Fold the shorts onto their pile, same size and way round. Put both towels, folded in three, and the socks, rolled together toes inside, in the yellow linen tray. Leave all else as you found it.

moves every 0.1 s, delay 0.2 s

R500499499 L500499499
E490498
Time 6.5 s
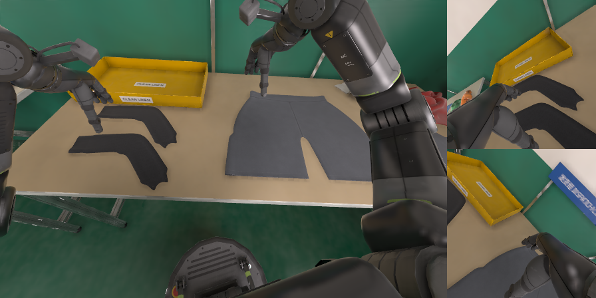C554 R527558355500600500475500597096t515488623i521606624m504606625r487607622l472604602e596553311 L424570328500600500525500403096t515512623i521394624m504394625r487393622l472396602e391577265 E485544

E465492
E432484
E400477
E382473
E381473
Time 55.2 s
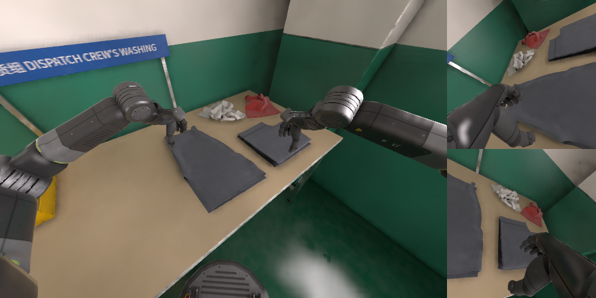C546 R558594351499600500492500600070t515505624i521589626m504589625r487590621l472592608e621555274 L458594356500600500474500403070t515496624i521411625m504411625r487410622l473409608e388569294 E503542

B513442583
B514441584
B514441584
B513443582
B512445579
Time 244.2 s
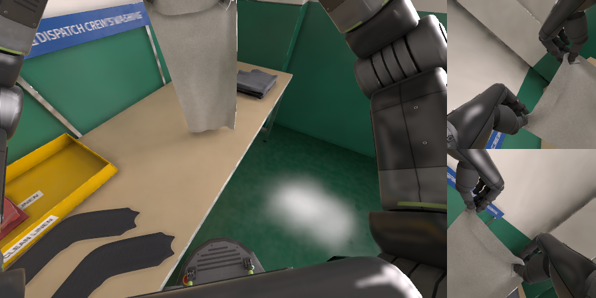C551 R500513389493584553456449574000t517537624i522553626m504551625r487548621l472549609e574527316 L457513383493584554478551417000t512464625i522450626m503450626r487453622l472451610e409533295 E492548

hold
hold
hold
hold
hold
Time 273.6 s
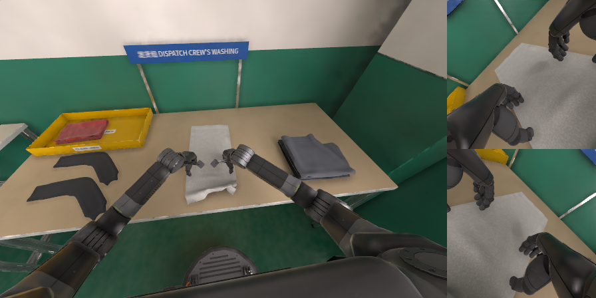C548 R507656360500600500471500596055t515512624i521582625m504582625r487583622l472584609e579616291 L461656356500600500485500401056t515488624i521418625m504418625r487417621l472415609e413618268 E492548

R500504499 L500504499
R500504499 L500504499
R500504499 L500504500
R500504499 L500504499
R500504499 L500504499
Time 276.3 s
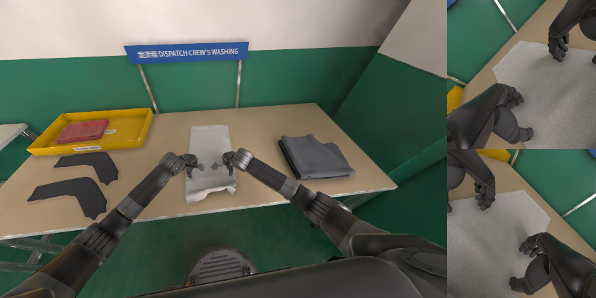C548 R507661360500600500470500595056t515511624i521582626m504583625r487583622l472584609e578617290 L462661357500600500485500401056t515488625i521418625m504418625r487417621l472415609e414619267 E492548

R500503499r500495500l500495500 Lt500496500
Rt500504500i500495500m500495500r500495500l500495500 Lt500495500i500505500m500505500r500505500l500506500
Rt500504500i500495500m500495500r500495500l500495500 Lt500495500i500505500m500505500r500505500l500506500
Rt500504500m500495500r500495500l500495500 Li500505500r500505500l500506500
Rt500505500i500495500m500495500r500495500l500495500 Lt500495500i500505500m500505500r500505500l500506500
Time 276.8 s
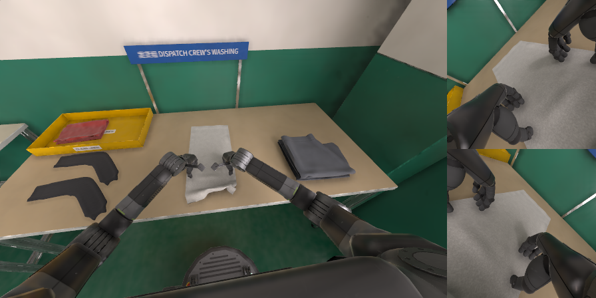C548 R507661360500600500470500595048t515515624i521578625m504577625r487577622l472577609e578617290 L462661357500600500485500401048t515486624i521423625m504423625r487423621l472423609e414619267 E492548

Ri500495500m500495500r500494500l500495500 Li500505500m500504500r500505500l500505500
Rt501505500i500495500m500495500r500494500l500495500 L499503499t500495500i500505500m500504500r500505500l500505500
R501503500t501505500i500495500m500495500r500494500l500495500 Lt501495500i500505500m500504500r500505500l500505500
Rt501505500i500495500m500495500r500494500l500495500 Lt501495500i500505500m500504500r500505500l501505500
Rt500505500i500495500m500495500r500494500l500495500 Lt501495500i500505500m500504501r500505500l501505500
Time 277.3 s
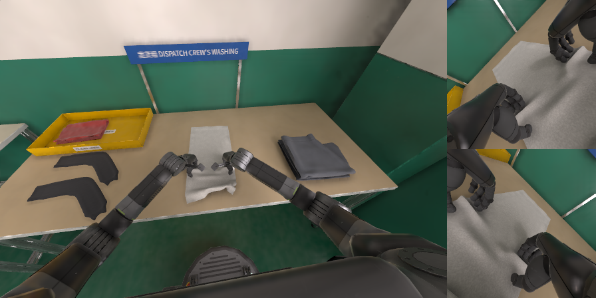C548 R506661360500600500470500595038t514518624i521572625m504571625r487569622l472570609e578617290 L462661357500600500485500401039t514482624i521428625m504429625r487430621l472431609e414619267 E492548

Rt500506500i500495500m500495500r500494500l500495500 Lt500494500i500506500m500504501r500505500l500505500
Rt500506500i500494500m500495500r500494500l500495500 Lt500494500i500506500m500505500r500505500l500505500
Rt500506500i500494500m500495500r500494500l500495500 Lt500494500i500506500m500506500r500505500l500505500
Rt500506500i500494500m500495500r500494500l500495500 Lt500494500i500507500m500505500r500505500l500505500
Rt500507500i500493500m500495500r500494500l500495500 Lt500494500i500507500m500505500r500505500l500505500
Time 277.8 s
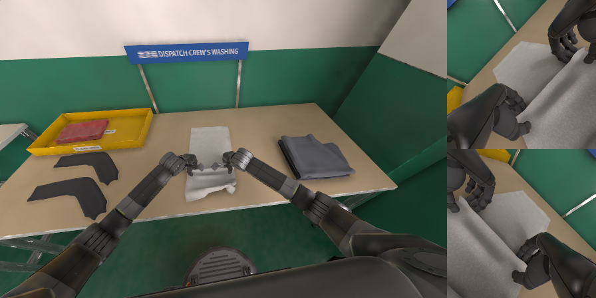C548 R506661360500600500470500595025t515525625i521565626m504564625r487559622l472562609e578617290 L462661357500600501485501401025t515475625i521435626m504435625r487439621l472439609e414619268 E492548

Rt500507500i499493500m500495500r500494500l501495500 Lt500493500i500508500m500506500r500505500l500505500
Rt500508499i499492499m500495500r500494499l501495500 Lt500493500i499508499m500506500r500505500l500505500
R502503499t500508499i499491499m500494500r501495499l500495500 Lt500493500i499509499m500506500r500505500l500505500
Rt500507500i500492499m500494500l500495500 Lt500492499i499509498m500506499r500505500l500505500
Rt500507500i500492499m500494500l500496500 Lt500491499i500509498m500507499r500505500
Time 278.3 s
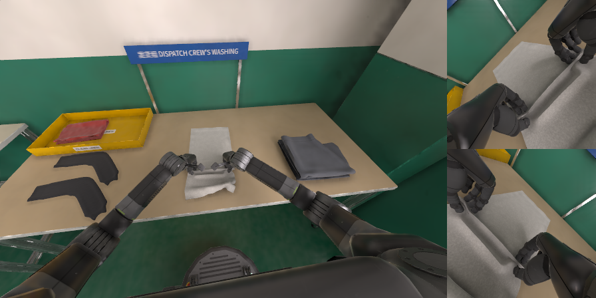C548 R506661360500600500470500595010t515532625i521557626m504557626r487550622l473554609e578617290 L462661357500600501485501401011t515468625i521443627m504442626r487447622l472447609e414619267 E492548

Ri500494498m500493499r500499500 Lt500496499i500504499m500507499r501504500
R502504499t500503499i500497499m500493499 L498503499m500504499
Rt501509498i499494498m500497498l500499500 Lt500485496i499509497m500504498
R502504499t502522492i498487495m500494496 Lt502472490i498515494m500507496r500501500
Rt504533486i498481492m500492494 Lt504462483i497521491m501510495
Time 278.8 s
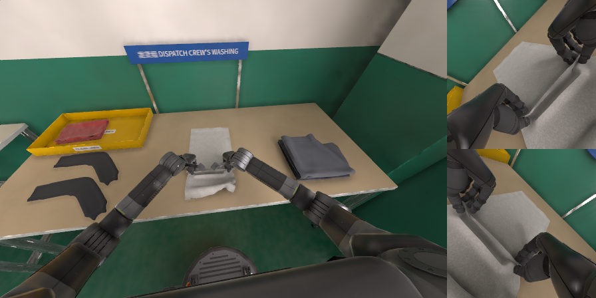C548 R506661360500600500470499595005t515534626i522554627m504552627r488547621l472549609e578617290 L462661357500600501485501401006t516468626i522446627m504446627r488452622l472451609e414619268 E492548

R502503499t505538482i498478490m500489494 Lt503465483m501510495
L498504499
hold
Rm503490495 Lt502465483i496521491m501510495
L499503498
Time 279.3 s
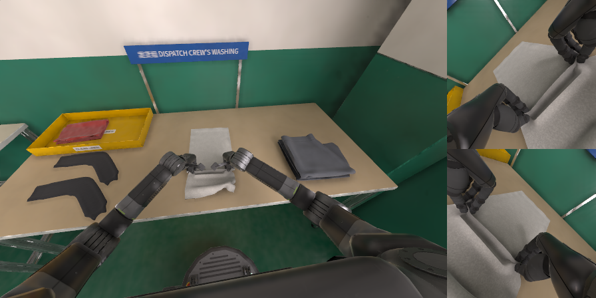C548 R506661360500600500470500595000t514538625i521553626m502552625r488547621l472549609e578617290 L462661357500600501485501401000t517462625i523448626m504447626r488453622l472451609e414619268 E492548

hold
R501504499
hold
hold
R501503499 L498504499
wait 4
L498503498
R501504499
hold
hold
R502503499 L498504499
hold
hold
hold
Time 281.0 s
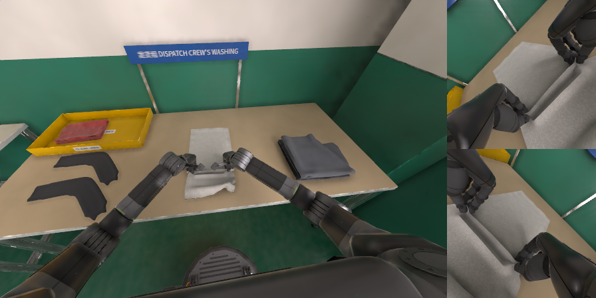C548 R506661360500600500470499595000t515539625i521553626m505552626r488547621l472549609e578617290 L462661357500600500485500401000t517462625i521448626m505447626r488453622l472451609e414619268 E492548

hold
R501504499 L498503499
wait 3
R501502499 L498502499
R501495500 L498495500
R501486502 L497486501
R500473504 L497473504
R500463506 L498463505
R500458507500501500500 L498459506
R500458508 L498458508
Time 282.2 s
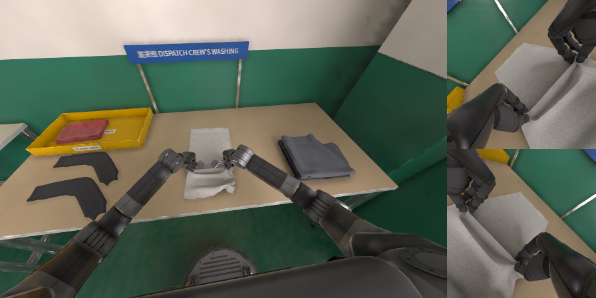C548 R506656360500600500470500595000t515539625i521553626m505553626r488547621l472549609e578616291 L462656357500600500485500401000t517462625i521448626m505447626r488453622l472451609e413617269 E492548

R499459510501500500500 L497459510501500501500
R499460511503499500500 L497459511503500501500
R499460513505499500500 L497460512505500501500
R499460515505499500500e497483517 L497460513505499501500
R499461517505499500500 L497461515505499501500
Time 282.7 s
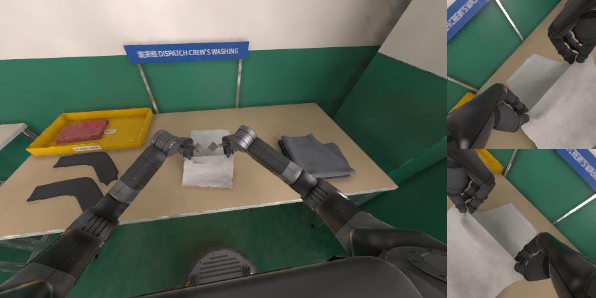C548 R505636365499600501470499595000t515539625i521553626m505553626r488547621l472549609e576610299 L461636362500600502485501401000t517462625i521448626m505447626r488453622l472451609e413611276 E492548

R499461518505500500500 L497461517505499500500
R499462518505500500500 L497462517505499500500
R498461519505499500500 L497461517505499501500
R498461519506499500500 L497461517505499501500
R499461519506499500500 L497461517506499501500
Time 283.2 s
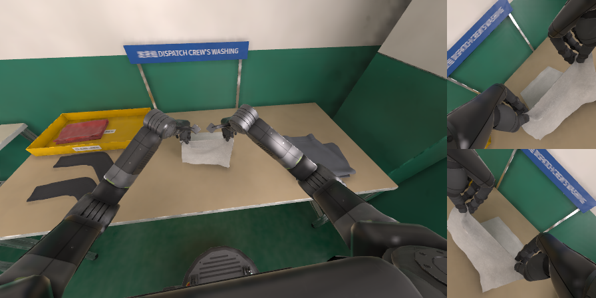C548 R504617374499600510469491595000t515539625i521553626m505553626r488547621l472549609e574602306 L460617370499599510487510401000t517462625i521448626m505447626r488453622l472451609e414604284 E492548

R499462518505499500500 L497461516506500501500e500479515
R499461516505499501500 L497461515506500501500
R499460514506500501500 L496461513506499501500m499511494
R499460513508500501500 L497461511507499501500
R499459513508500501500 L498459511508499501500
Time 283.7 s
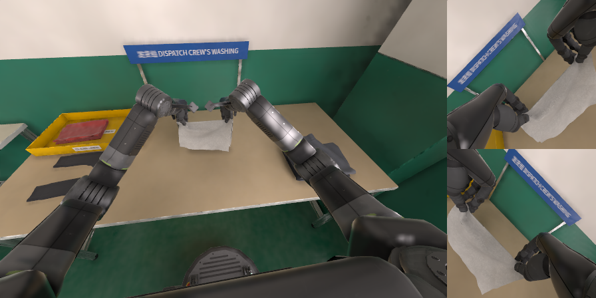C548 R503599383498598518468482593000t515539625i521553626m505553626r488547621l472549609e570593313 L459599379498598519487519403000t517462625i521448626m505447626r488453622l472451609e415595292 E492548

R500460513508499501500 L498459511508499501500
R500459512508499501500 L498459511507499501500
R500459512508499500500e497478509 L497459510508499501500
R499459511508500500500e497476509 L498459509508500501500
R499459511508500501500e496479507 L497460509508500501500
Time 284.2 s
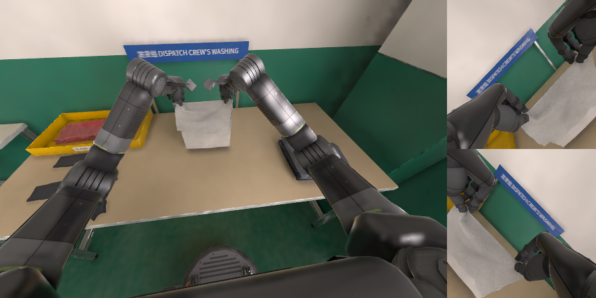C548 R502579391496595530467470590000t515539625i521553626m505553626r488547621l472549609e567584318 L458579386496595530488530405000t516462625i521448626m502448626r488453622l472451609e417586297 E492548

R500458510508500501500 L497459509508499501500
R500459510508499501500 L498459509508499501500
R500462509508499501500 L498462507507499501500
R500467507507500501500 L498467506506499501500
R500473505505500500500 L499475504505499501500
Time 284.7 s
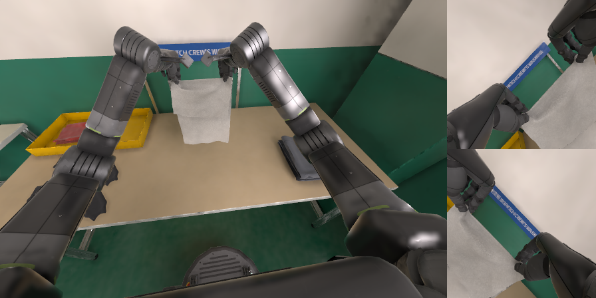C548 R501560397495591542467459585000t515539625i521553626m505553626r488547621l472549609e565574322 L457560391495590543489542410000t516461625i521448626m502448626r488453622l472451609e419576301 E492548

R501480503504500500500 L499481502504500501500
R501489501 L499489500
hold
hold
hold
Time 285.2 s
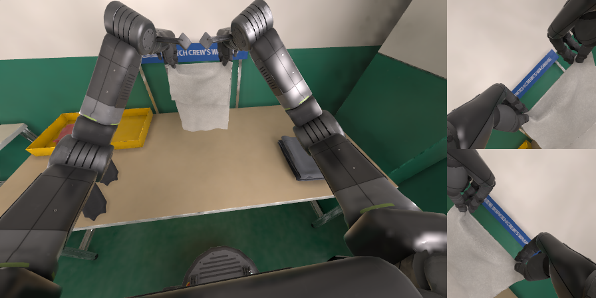C548 R501549400494587548467452581000t515539625i521553626m505553626r488547621l472549609e563568323 L457549394494587549488548413000t516461625i521448626m502448626r488453622l472451609e420570303 E492548

hold
hold
hold
hold
hold
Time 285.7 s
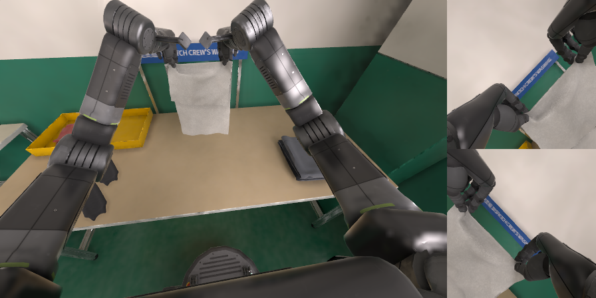C548 R501549400494587549467452581000t515539625i521553626m505553626r488547621l472549609e563568323 L457548394493587549488548413000t516461625i521448626m502448626r488453622l472451609e420570303 E492548

hold
hold
hold
hold
hold
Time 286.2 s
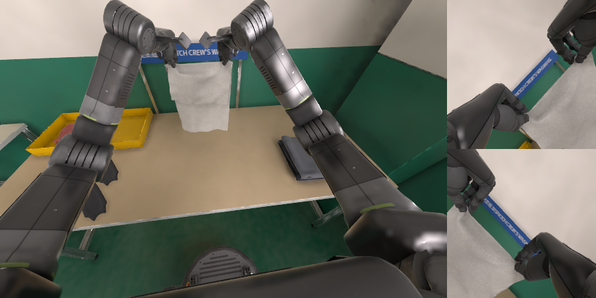C548 R501549400494587549467452581000t515539625i521553626m505553626r488547621l472549609e563568323 L457548394493587549488548413000t516461625i521448626m502448626r488453622l472451609e420570303 E492548

B501504500
B503510500
L497499499 B506518500
B509525500
B511532500
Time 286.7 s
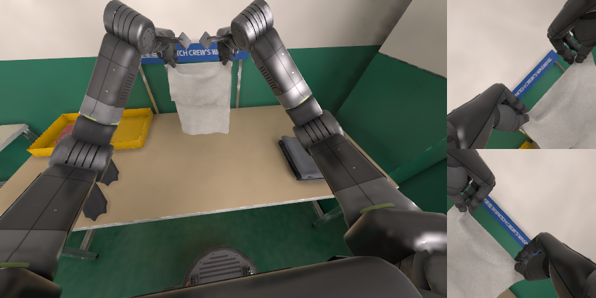C548 R501549400493587549467452581000t515539625i521553626m505553626r488547621l472549609e561568323 L457548394493587549488548413000t516461625i521448626m502448626r488453622l472451609e419570304 E492548

B514539499
B516545499
B518551499
B518556500
B520560499
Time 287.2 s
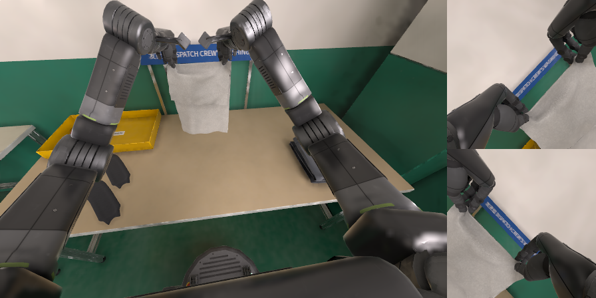C548 R500548400494587549467452581000t515539625i521553626m505553626r488547621l472549609e562568323 L456548394493587549488548413000t516461625i521448626m502448626r488453622l472451609e419570304 E492548

B522563499
B523566499
B523568500
B524570499
B524570499
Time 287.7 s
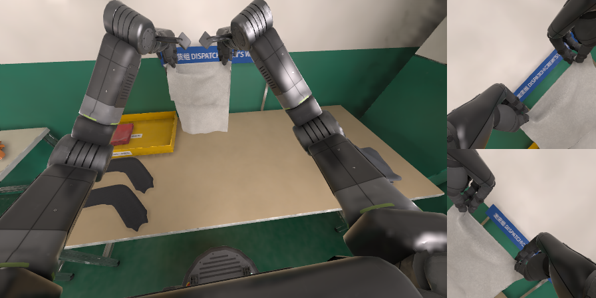C548 R501548400494587549467452581000t515539625i521553626m505553626r488547621l472549609e562568323 L457548394493587549488548413000t516461625i521448626m502448626r488453622l472451609e420570304 E492548

B524570499
B523569500
B523567499
B522564499
B521560499
